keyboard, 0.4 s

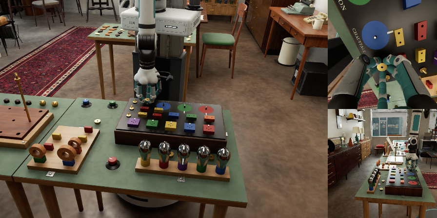R -54 540 948, 0 100 0, -98 0 -22, 18, tips 0 -18 146, 16 -6 146, 11 13 146, -9 15 146, -17 -5 146. Base. Camera 633, 2 53 85, 100 -3 0

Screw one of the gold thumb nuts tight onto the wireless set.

> d1 e45 x15 middle -1 1 1 little 0 -1 1
